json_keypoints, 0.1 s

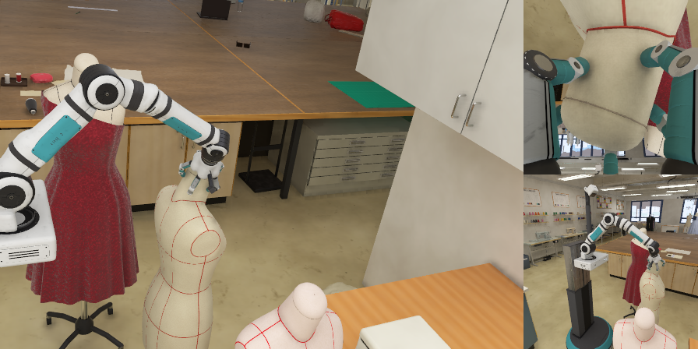R 667 189 1238, 4 57 -82, -52 71 47, 97, tips 0 -50 146, 58 -18 146, 31 44 147, -39 53 146, -60 -20 146. Camera 45 -1356 2149, 43 78 -46, 90 -41 15
{"arm": {"points": [662.2, 120.4, 1336.5, 697.1, 147.7, 1210.7, 636.1, 230.5, 1265.7], "thumb": [0.0, -49.7, 145.8], "index": [58.1, -18.2, 146.1], "middle": [30.8, 44.0, 146.8], "ring": [-38.6, 53.0, 146.4], "little": [-60.0, -19.7, 146.3]}}

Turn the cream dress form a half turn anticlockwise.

{"arm": {"points": [675.0, 120.8, 1334.1, 701.1, 161.3, 1213.0, 634.3, 221.0, 1261.3], "thumb": [0.0, -24.6, 138.1], "index": [19.6, -8.5, 136.4], "middle": [9.1, 10.0, 132.7], "ring": [-12.2, 16.2, 136.4], "little": [-21.9, 1.4, 136.3]}}
